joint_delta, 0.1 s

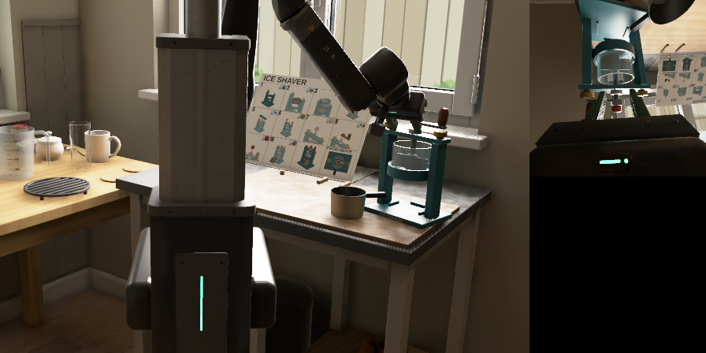R joints 85 20 119 -91 -38 55, 240 -448 240, 66 -45 -60, 56 83 0, 42. Torso joints 433. Base. Camera -1136 -4 505, 96 -9 -27, -9 -100 3

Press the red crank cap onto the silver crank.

R505480436393474624500 B500500500
